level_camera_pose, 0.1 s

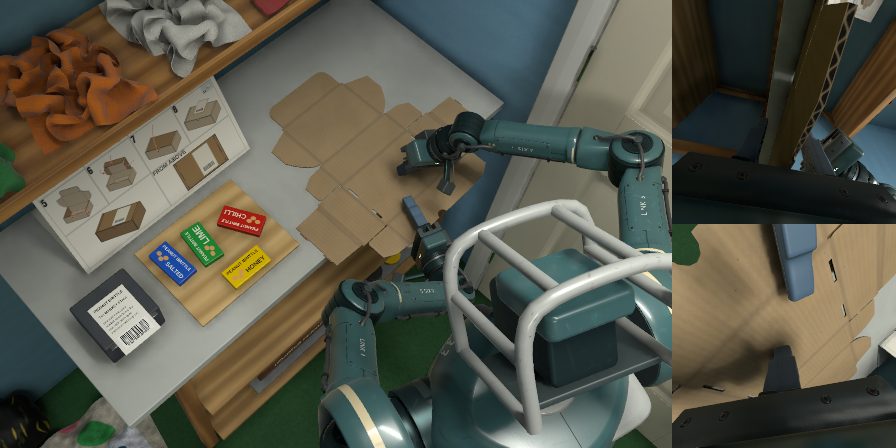R 181 1341 850, -47 87 15, -85 -40 -35, 0. L 187 1357 764, -40 0 92, 0 -100 0, 44. Base. Camera 1360, 3 88 47, 100 -3 0
R545835462453587515415460465000 L547839441460500592500400500044 B500500500

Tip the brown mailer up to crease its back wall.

R547837461454588513415461465000
